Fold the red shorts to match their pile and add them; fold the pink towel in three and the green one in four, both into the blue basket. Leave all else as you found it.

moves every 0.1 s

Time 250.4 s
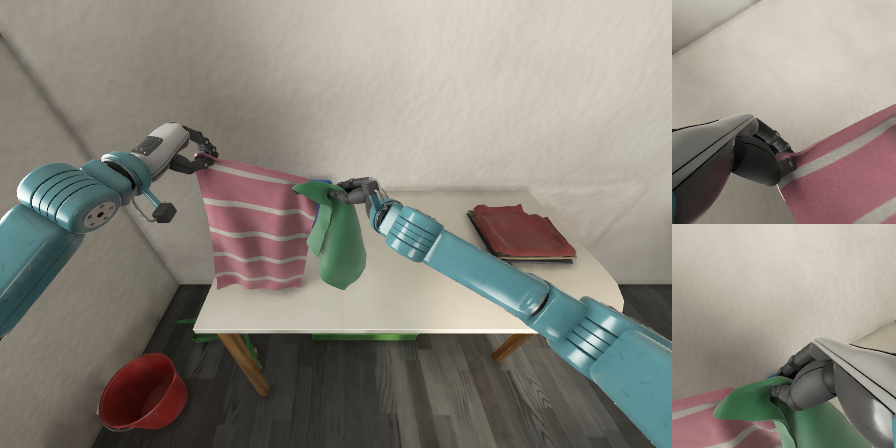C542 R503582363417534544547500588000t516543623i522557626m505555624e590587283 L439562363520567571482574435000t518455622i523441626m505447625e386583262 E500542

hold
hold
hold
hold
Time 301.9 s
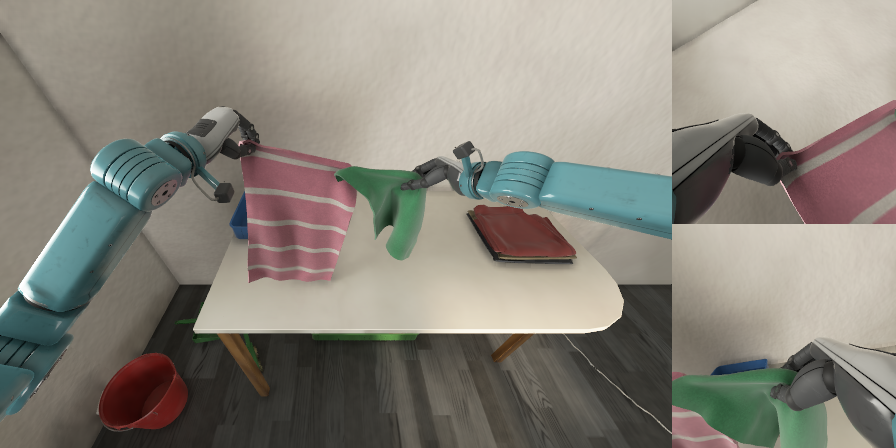C542 R542580368426561527534500594000t517541623i523555626m504553624e619542279 L460557367520568571482574435000t519455622i523442626m505448624e401585277 E500542

hold
hold
hold
hold
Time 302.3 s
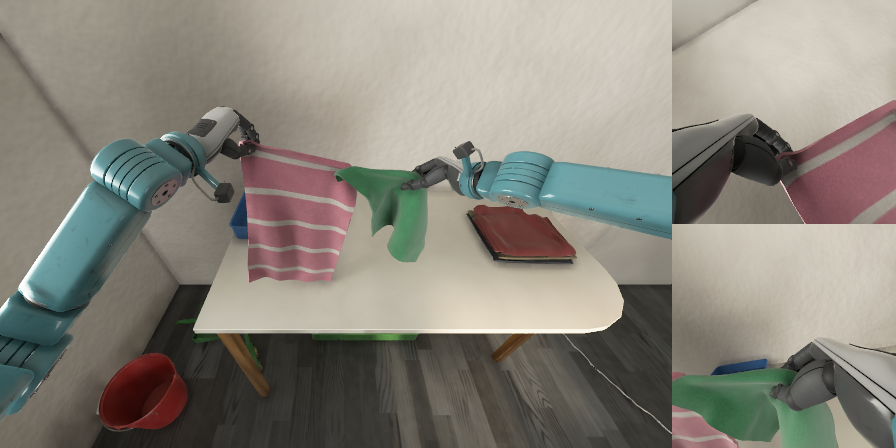C542 R542580368426561527534500594000t517541623i523555626m504553624e619542279 L460557367520568571482574435000t519455622i523442626m505448624e401585277 E500542

hold
hold
hold
hold
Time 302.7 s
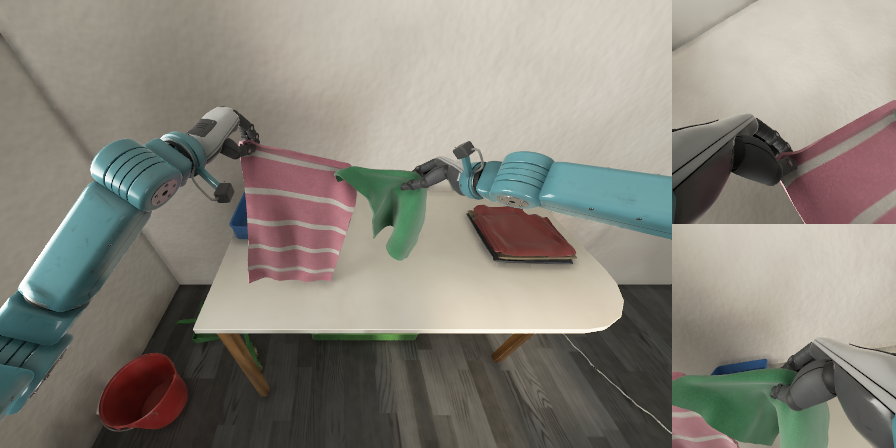C542 R542580368426561527534500594000t517541623i523555626m504553624e619542279 L460557367520568571482574435000t519455622i523442626m505448624e401585277 E500542

hold
hold
hold
hold
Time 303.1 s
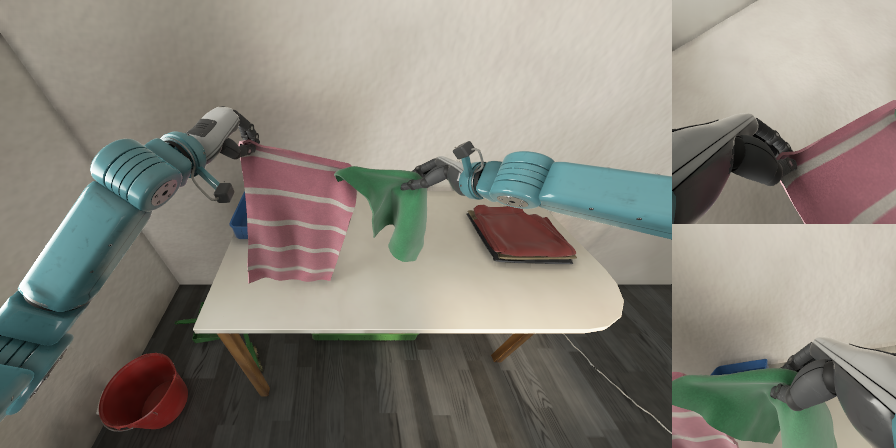C542 R542580368426561527534500594000t517541623i523555626m504553624e619542279 L460557367520568571482574435000t519455622i523442626m505448624e401585277 E500542

hold
hold
hold
hold
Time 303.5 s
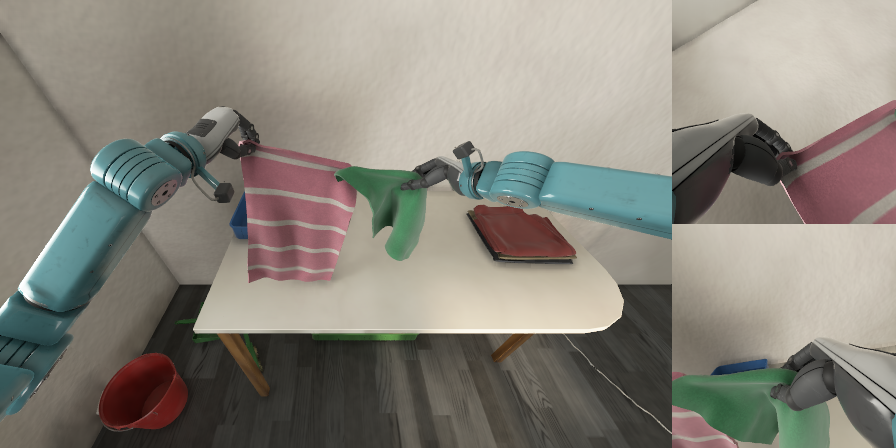C542 R542580368426561527534500594000t517541623i523555626m504553624e619542279 L460557367520568571482574435000t519455622i523442626m505448624e401585277 E500542

hold
hold
hold
hold
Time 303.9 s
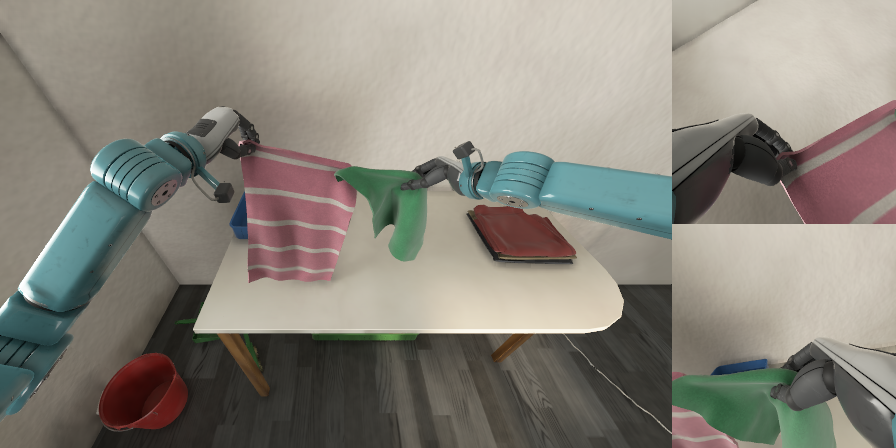C542 R542580368426561527534500594000t517541623i523555626m504553624e619542279 L460557367520568571482574435000t519455622i523442626m505448624e401585277 E500542

hold
hold
hold
hold
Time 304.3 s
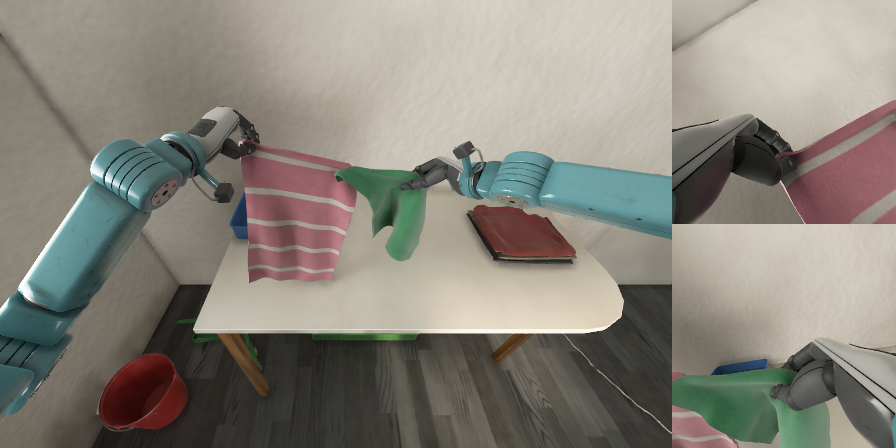C542 R542580368426561527534500594000t517541623i523555626m504553624e619542279 L460557367520568571482574435000t519455622i523442626m505448624e401585277 E500542

hold
hold
hold
hold
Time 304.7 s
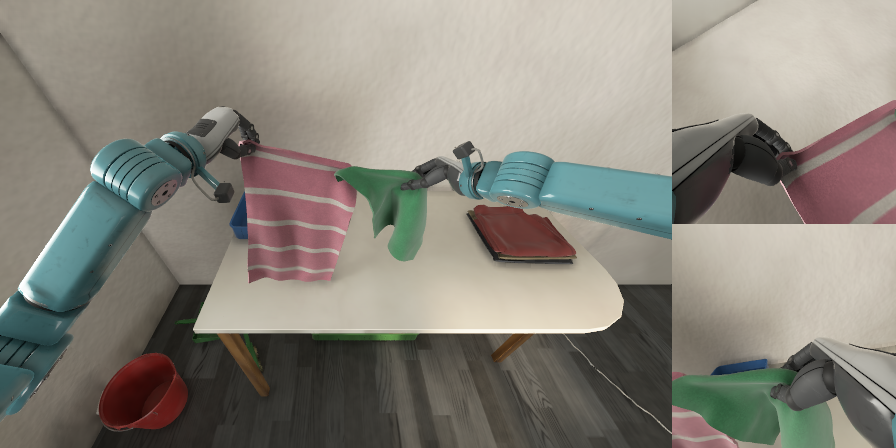C542 R542580368426561527534500594000t517541623i523555626m504553624e619542279 L460557367520568571482574435000t519455622i523442626m505448624e401585277 E500542

hold
hold
hold
hold
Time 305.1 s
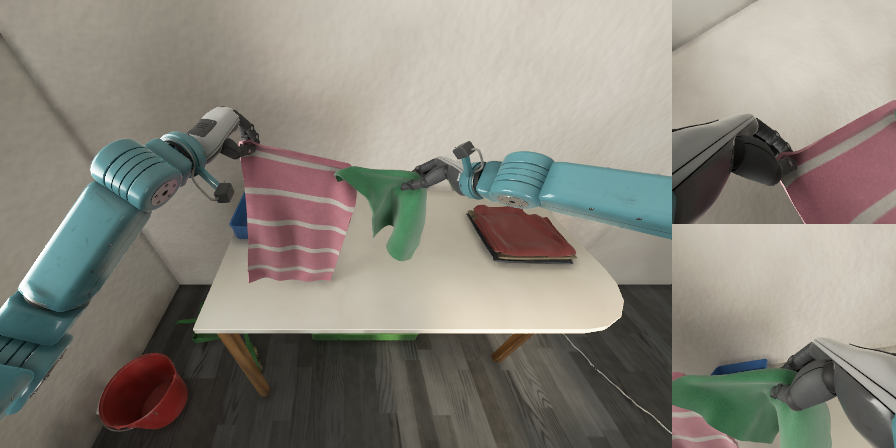C542 R542580368426561527534500594000t517541623i523555626m504553624e619542279 L460557367520568571482574435000t519455622i523442626m505448624e401585277 E500542

hold
hold
hold
hold
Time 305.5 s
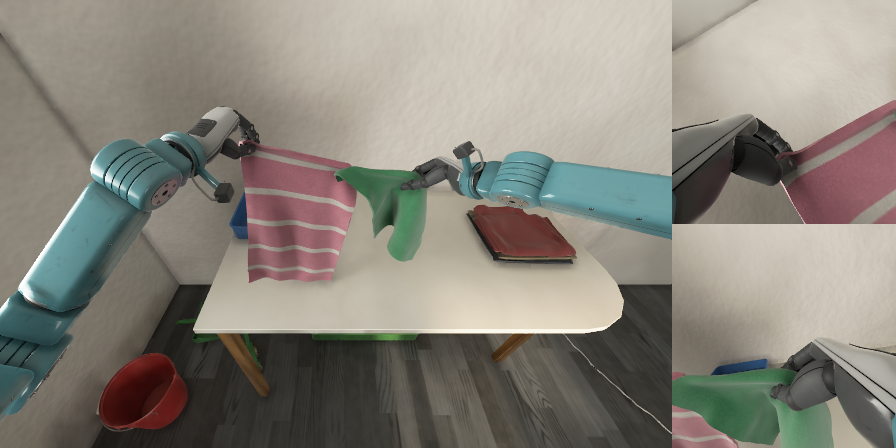C542 R542580368426561527534500594000t517541623i523555626m504553624e619542279 L460557367520568571482574435000t519455622i523442626m505448624e401585277 E500542

hold
hold
hold
hold
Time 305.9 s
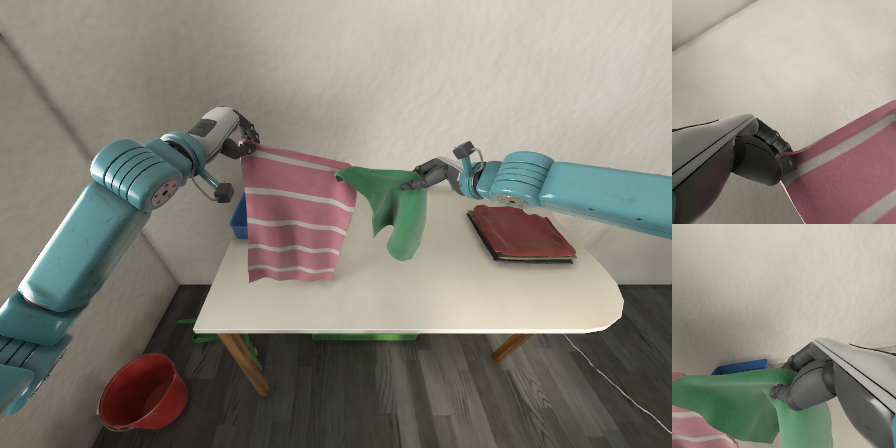C542 R542580368426561527534500594000t517541623i523555626m504553624e619542279 L460557367520568571482574435000t519455622i523442626m505448624e401585277 E500542

hold
hold
hold
hold
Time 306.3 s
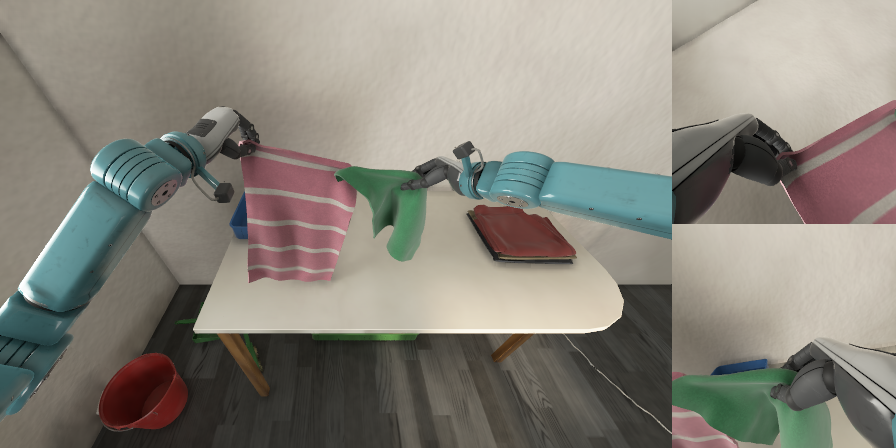C542 R542580368426561527534500594000t517541623i523555626m504553624e619542279 L460557367520568571482574435000t519455622i523442626m505448624e401585277 E500542

hold
hold
R499496501500502501500 L495496501502499500500
R491490501500503501500 L496495501
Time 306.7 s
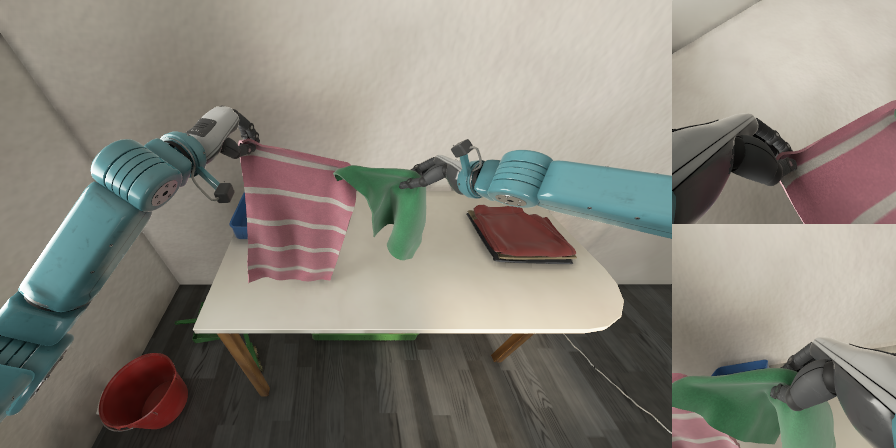C542 R541579368425561528535500594000t517542623i523555626m504553624e618542279 L460557368520567572482575436000t519455622i523442626m505449624e401585277 E500542

R489486500501504502500 L497495500503498500500
R491484500501504503500e496496504 L499496500503499499500
R495482499501504503500 L501496500
R498480499501504503500 L501496500501500500500
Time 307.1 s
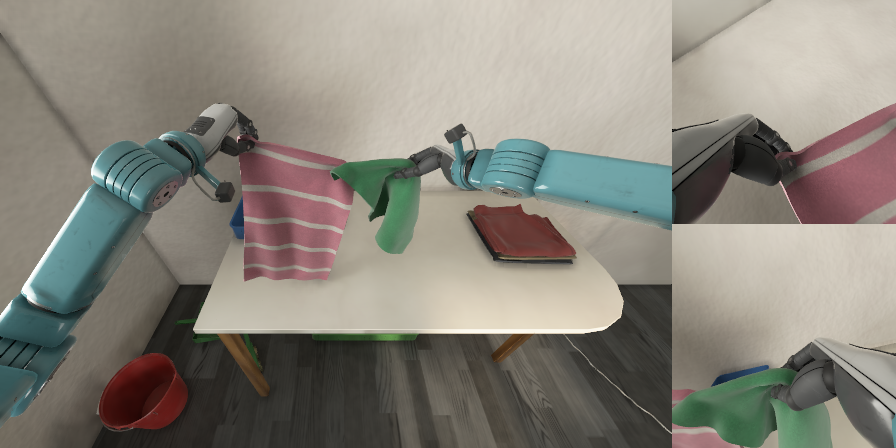C542 R537572368425558533540500592000t516542623i522556626m504553624e617541281 L460555368520564574483576438000t518455622i523442626m505449624e402586277 E500542

R500478499502504503500 L502496500501500500500
R501477499502505503500 L502496499502500500500
R502476499502505504500 L502495499
R502474499502505504500 L501495500
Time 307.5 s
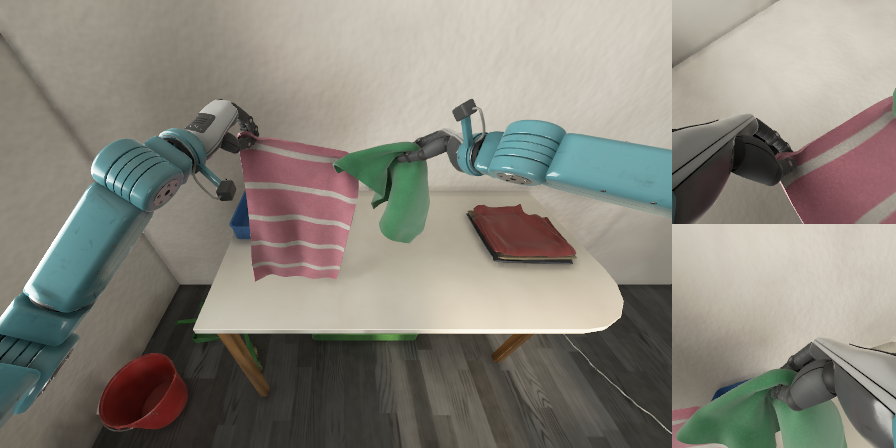C542 R538562368425553539546500589000t516542623i522556626m504553624e618540280 L460553368520563575483578439000t518455622i522442626m505449624e403586278 E500542

R503472500502504503500e500488499 L501495500501500499500
R504473500501504503500 L500496500
R503483499 L500497500501500500500
hold
